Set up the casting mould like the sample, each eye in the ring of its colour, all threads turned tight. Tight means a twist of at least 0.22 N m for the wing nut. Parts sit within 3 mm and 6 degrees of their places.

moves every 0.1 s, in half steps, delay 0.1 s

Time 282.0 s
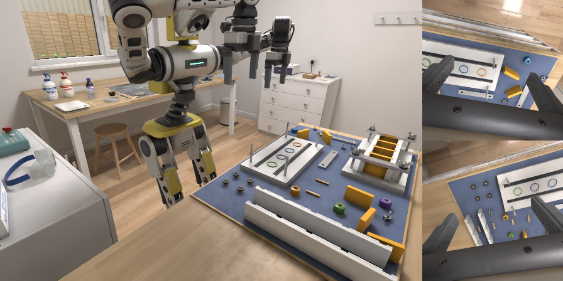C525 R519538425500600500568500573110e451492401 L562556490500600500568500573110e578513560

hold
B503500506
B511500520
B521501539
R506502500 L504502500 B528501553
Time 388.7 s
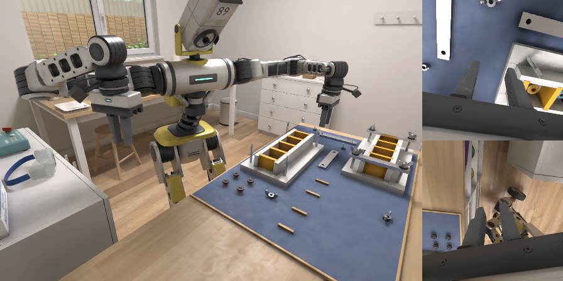C525 R442570383500600500407500536022e379538410 L615594477499600500434500425040e598544546

L585554544
L579550540
L569546535
L548540523500502498500
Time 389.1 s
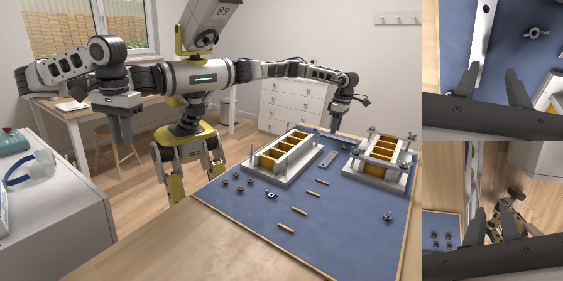C525 R442570383500600500407500536022e379538410 L633605486499600500434500425040e597546549

L524536510
L506522502
hold
hold
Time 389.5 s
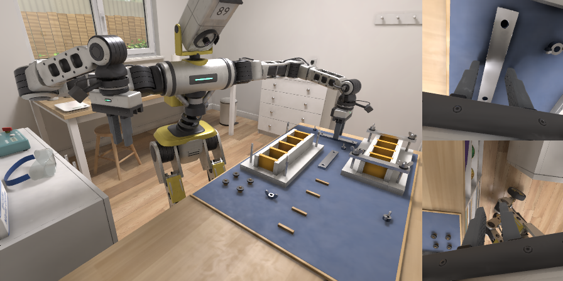C525 R442570383500600500407500536022e379538410 L637611488500600501433500426040e598547548

hold
L500512500
L500522500500500500460
L500520500
hold
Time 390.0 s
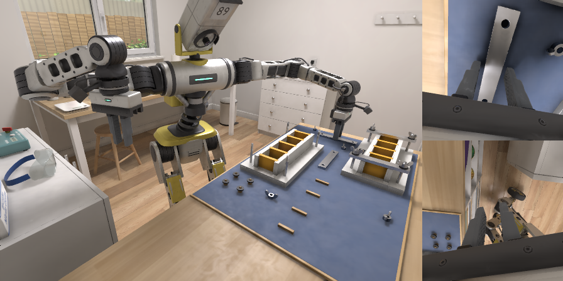C525 R442570383500600500407500536022e379538410 L637613489500600501433501426025e598547548

hold
hold
hold
L496488498
L488468496
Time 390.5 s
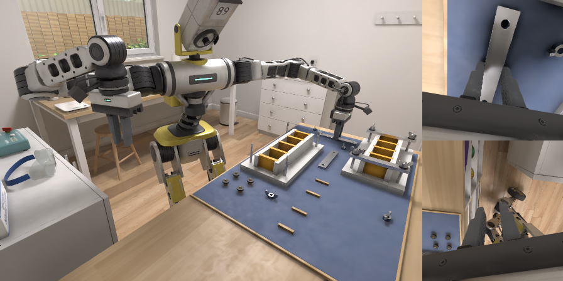C525 R442570383500600500407500536022e379538410 L637613489500600501433501426025e598547548

L462450485
L434442477
L419442470500498500500
L413444468
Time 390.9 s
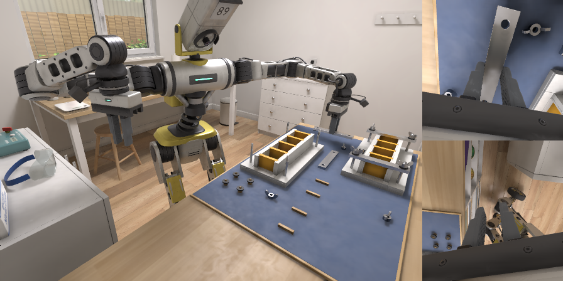C525 R442570383500600500407500536022e379538410 L625601484501600500433501425025e596547550

L409446468
L409446468
L407446468
L409450468
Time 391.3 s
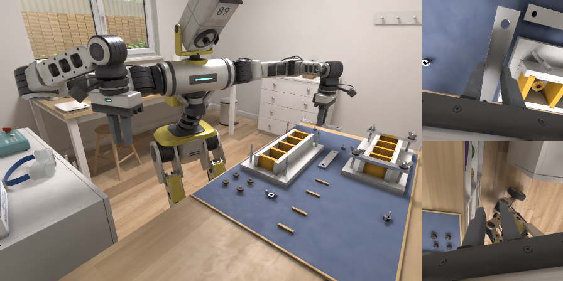C525 R442570383500600500407500536022e379538410 L609592478501600500434501425025e597546549

L415464468
L427482473
L452504483
L478518492
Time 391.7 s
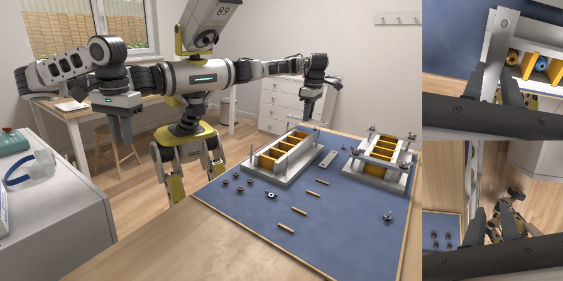C525 R442570383500600500407500536022e379538410 L592585472501600500434501425025e600543543

L494516498
L498506500
hold
hold
L500504500
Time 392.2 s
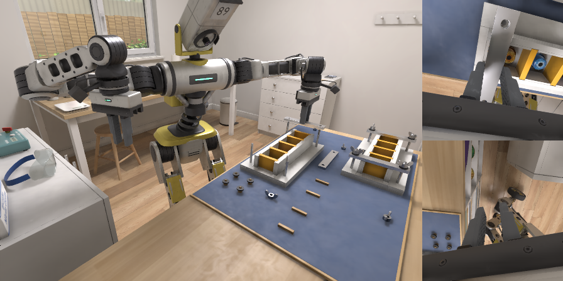C525 R442570383500600500407500536022e379538410 L590588471500600500434500425025e600543542

L500508500
L500514500
L500518500
L500526500
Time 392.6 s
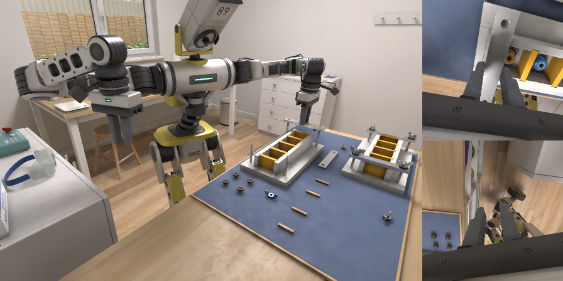C525 R442570383500600500407500536022e379538410 L590590471500600500434500425025e600544542

L500532500
L500530500
L500520500
L500510500
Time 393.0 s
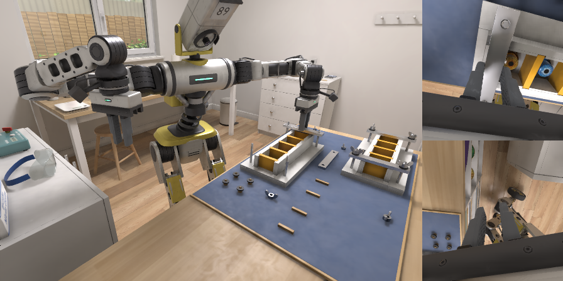C525 R442570383500600500407500536022e379538410 L590596471500600501434500425025e600545543

hold
hold
hold
L500500500500500500511
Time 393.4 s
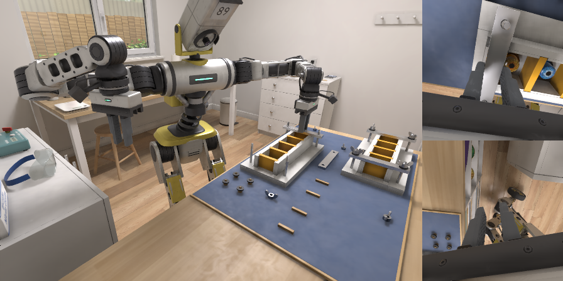C525 R442570383500600500407500536022e379538410 L590597471500600500434500425025e600545543

hold
hold
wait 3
L502482498500496500500
L504466492500488500500
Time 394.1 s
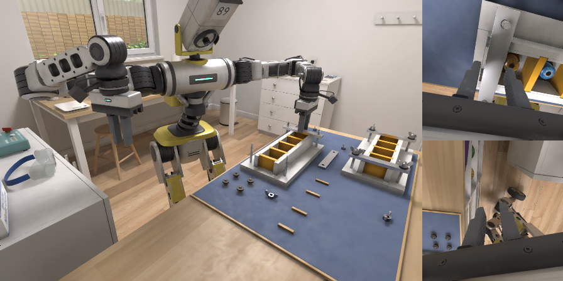C525 R442570383500600500407500536022e379538410 L590597471500600500434500425036e600544542

L512462478500466500500e506482478
L521470464500444500504e509478464
L527476453500430500500e511476452
L529480447500422500500
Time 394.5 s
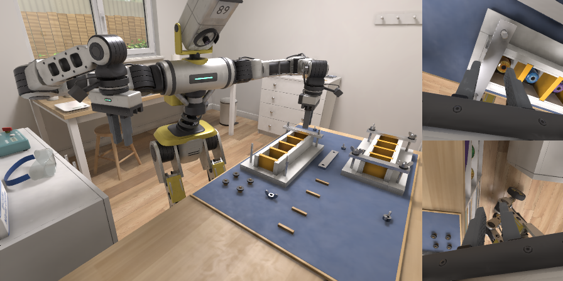C525 R442570383500600500407500536022e379538410 L594590466500600500459500409040e602541536

L529484445500418500500
L531492447500416500500
L531500447500418498500
L531506447500418498500
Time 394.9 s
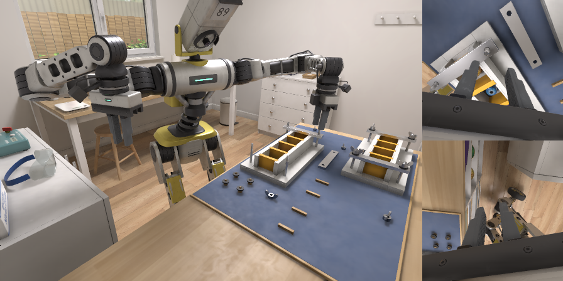C525 R442570383500600500407500536022e379538410 L599587456500600501510501400040e603538527

L529516447498418498500
L527530451498424500500
L521548462500444500500
L514562478500464500500e500506476
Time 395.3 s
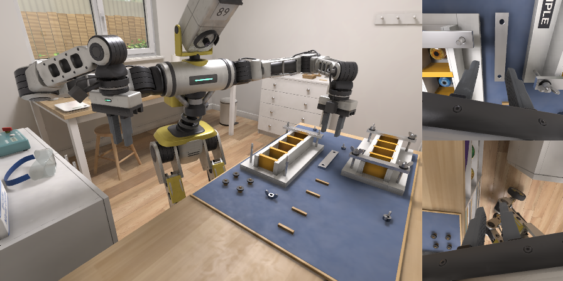C525 R442570383500600500407500536022e379538410 L606590445500600500563500423040e604537517

L506570490e502514488
L502568498498496500500e502520494
L500562500
L500548500500500498500
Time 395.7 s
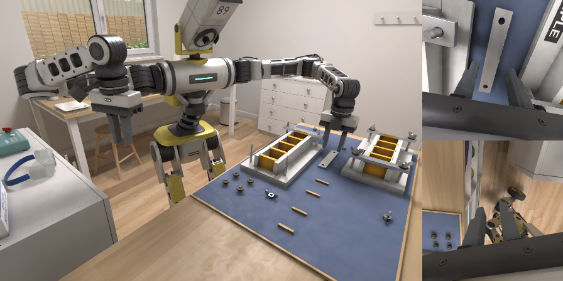C525 R442570383500600500407500536022e379538410 L608606442500600500575501434040e605541513

L500526500
L498510502500500500500
hold
L500498500
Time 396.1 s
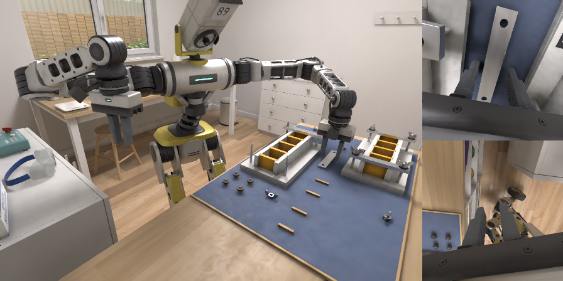C525 R442570383500600500407500536022e379538410 L607611442500600500575500434040e605542512

hold
hold
L500512500
L500522500500500500460
L500520500
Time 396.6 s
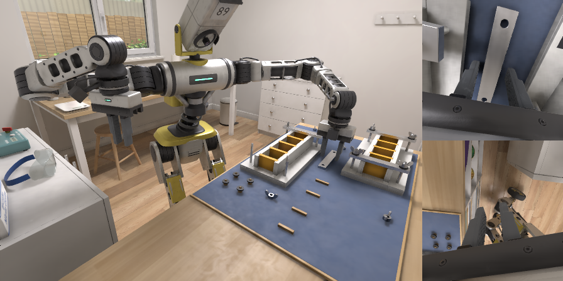C525 R442570383500600500407500536022e379538410 L607613442500600500575500434026e605543512

hold
hold
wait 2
L498488500500502500500
L492464498500506500500
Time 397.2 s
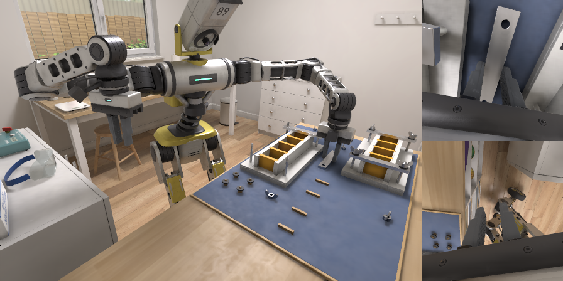C525 R442570383500600500407500536022e379538410 L607613442500600500575500434025e605543512

L472436489500520500500
L446422481500538500500
L421420470500556500500
L403430466500568500500e491464456
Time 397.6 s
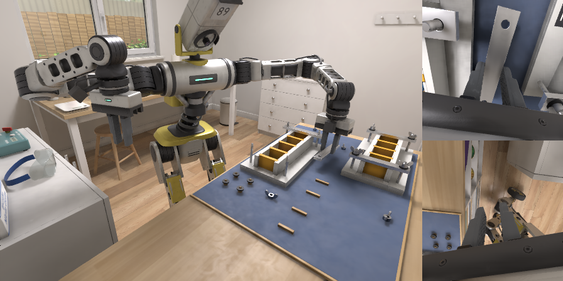C525 R442570383500600500407500536022e379538410 L602602440500600500565500424025e604539511

L391446462500576500500
L385462460500582500500
L381472458500584502500
L381476458500584502500
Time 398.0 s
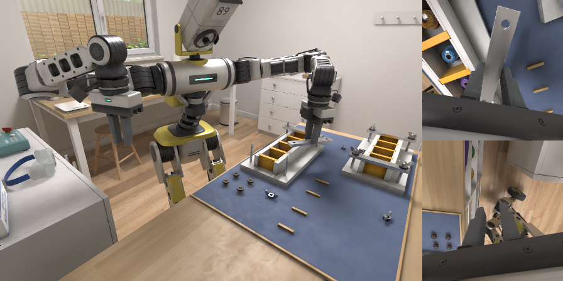C525 R442570383500600500407500536022e379538410 L579590431501600500515500401025e602533500

L383480460500584500500
L389482462500580500500
L407488466500566502500e459486431
L428498475500550502500
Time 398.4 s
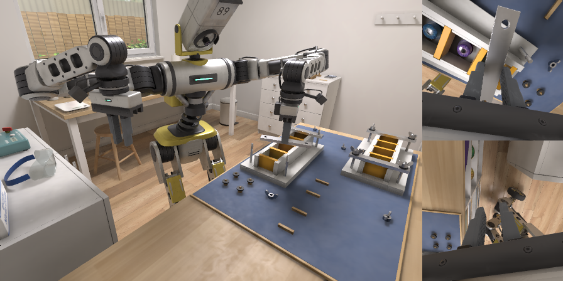C525 R442570383500600500407500536022e379538410 L555586423501600500455501410025e595530482

L458510485498530500500
L480520494498514500500
L494516498
hold
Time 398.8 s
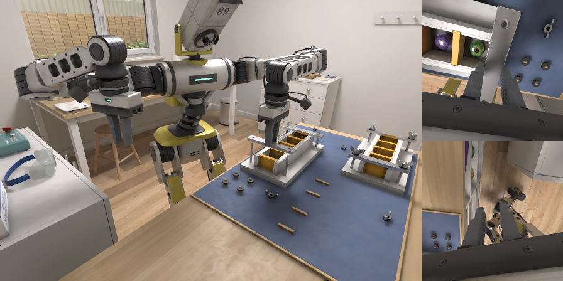C525 R442570383500600500407500536022e379538410 L544587419500600500434500425025e590530474

hold
hold
L502502500
L500508500
L500514502
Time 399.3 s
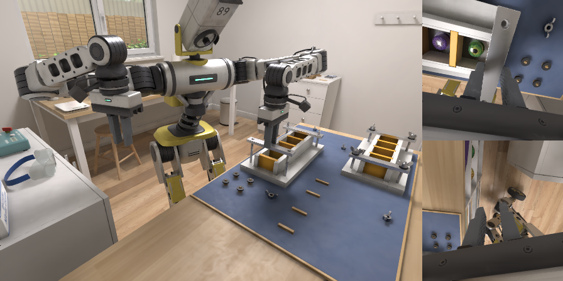C525 R442570383500600500407500536022e379538410 L544588419500600500434500425025e590531474

L500520502
L500528500
L500532500
L500528500
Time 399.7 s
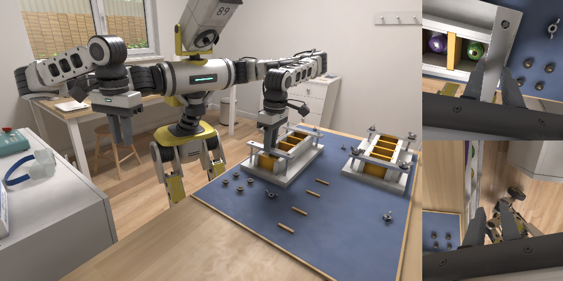C525 R442570383500600500407500536022e379538410 L544593419500600500434500425025e591533474

L500520500
L500510500
hold
L500500500
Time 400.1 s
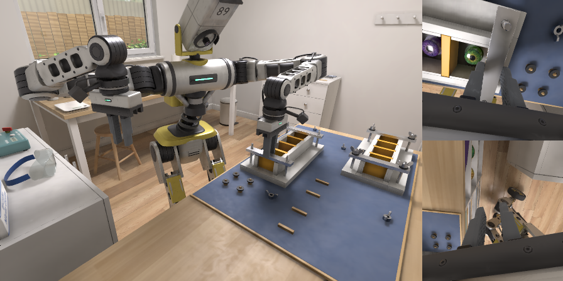C525 R442570383500600500407500536022e379538410 L544597419500600500434500425025e591535473

hold
L500500500500500500511
hold
hold
hold
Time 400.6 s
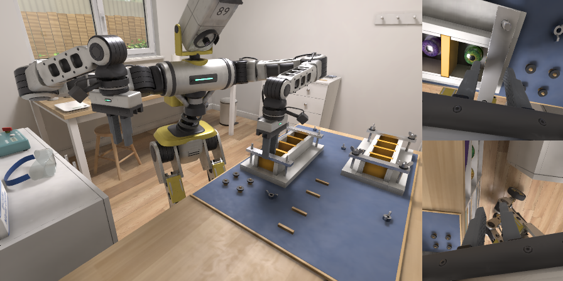C525 R442570383500600500407500536022e379538410 L544597419500600500434500425036e591535473

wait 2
L496486496
L488474490
L470478475500502500500
L453490459502504500497
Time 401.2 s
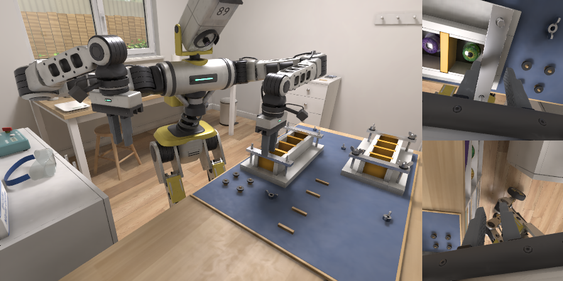C525 R442570383500600500407500536022e379538410 L543594417500600499434500425036e590534473

L441498447502504500500
L439504445500504500500
L453522459
L472540475
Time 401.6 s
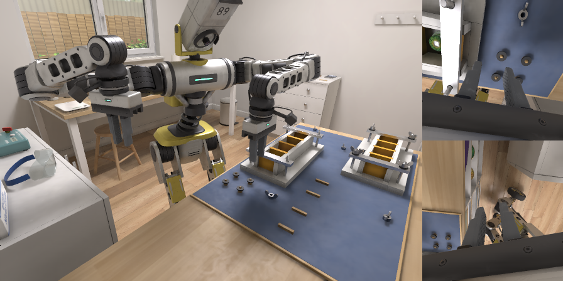C525 R442570383500600500407500536022e379538410 L531594406500600501432501427033e580534461

L488556490
L496560496
L500556500
L502544500
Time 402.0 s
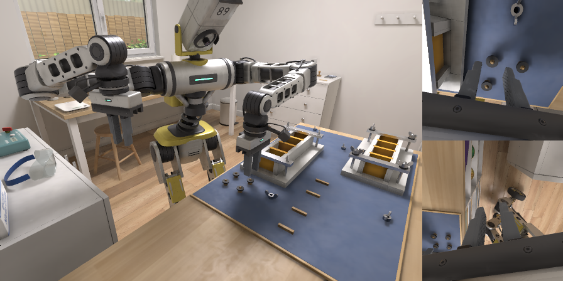C525 R442570383500600500407500536022e379538410 L528607404500600500432501427033e576541457

L500524500
L500508500
hold
hold
L500510502
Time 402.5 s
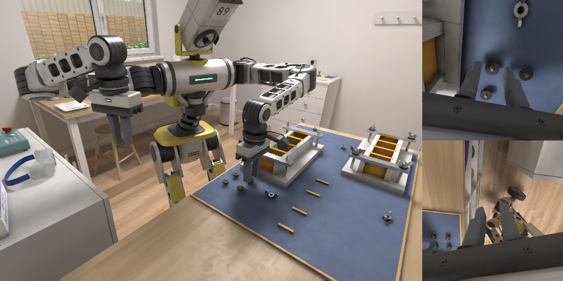C525 R442570383500600500407500536022e379538410 L528610404500600500432500427033e576542457

L500518502500500500467
L500516502
hold
hold
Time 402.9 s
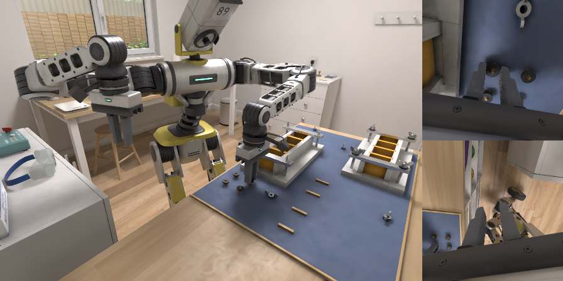C525 R442570383500600500407500536022e379538410 L528612404500600500432500427021e576543457

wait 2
L500490500
L504472500
L522446500
L542434505
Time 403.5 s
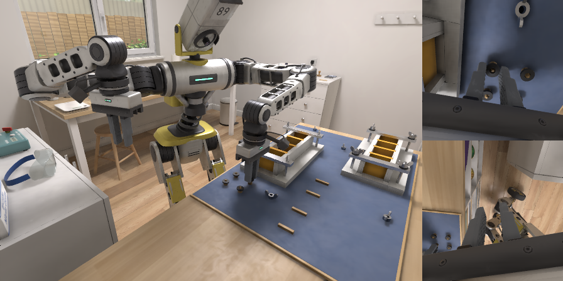C525 R442570383500600500407500536022e379538410 L529609404500600500432500427021e576542457

L560430507
L568434509
L574438509e533466541
L576444507
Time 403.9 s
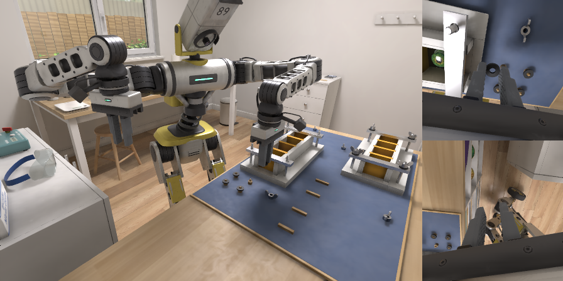C525 R442570383500600500407500536022e379538410 L542594406500600500432500427021e585533466

L568462507
L556482507
L536504505
L516516500
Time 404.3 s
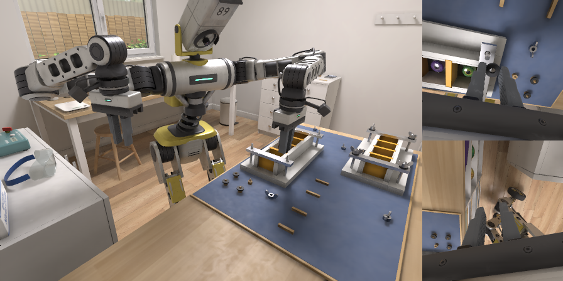C525 R442570383500600500407500536022e379538410 L555587408500600500432500427021e589532472

L504516500
hold
hold
hold
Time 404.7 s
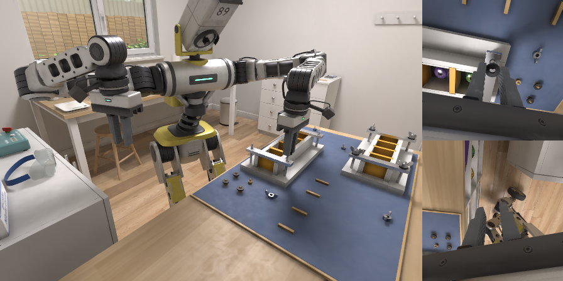C525 R442570383500600500407500536022e379538410 L556589408500600500432500427021e589533472

L500504500
L500508500
L500514500
L500518500
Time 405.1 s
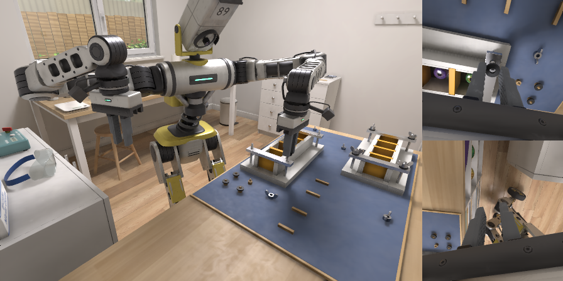C525 R442570383500600500407500536022e379538410 L556590408500600500432500427021e589533472

L500524500
L500526500
L500518500
hold
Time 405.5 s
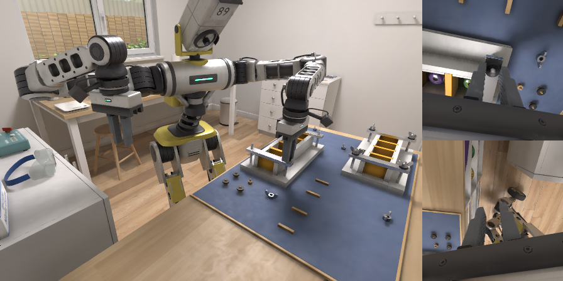C525 R442570383500600500407500536022e379538410 L556595408500600500432500427021e590535472

hold
hold
L500500500500500500511
hold
hold
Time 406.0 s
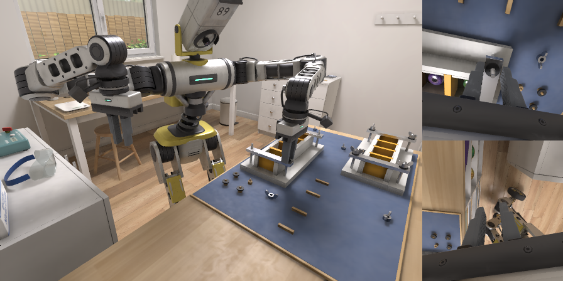C525 R442570383500600500407500536022e379538410 L556596408500600500432500427032e590536472

hold
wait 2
L498482500
L496466498
L482458494
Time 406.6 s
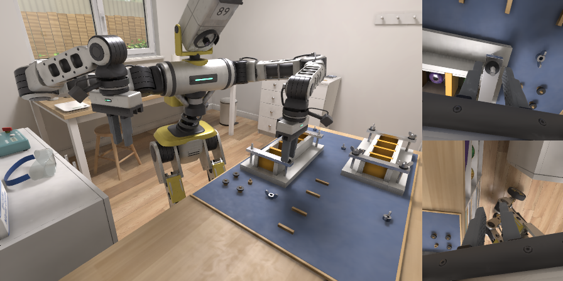C525 R442570383500600500407500536022e379538410 L556592408500600500432500427032e589534472

L464466487
L440488479
L423512470500500500503
L417536468
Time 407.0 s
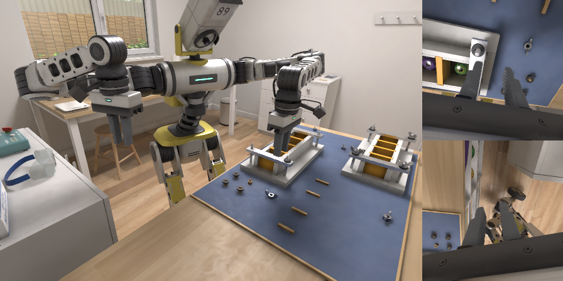C525 R442570383500600500407500536022e379538410 L547588405500600500432500427032e585532467

L419548470
L419554470
L421554470
L428550475
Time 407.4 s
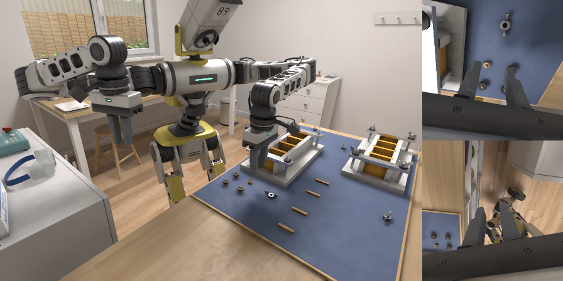C525 R442570383500600500407500536022e379538410 L529598398500600500432501427035e574536456

L442546479
L466542487
L488538496
L500522498
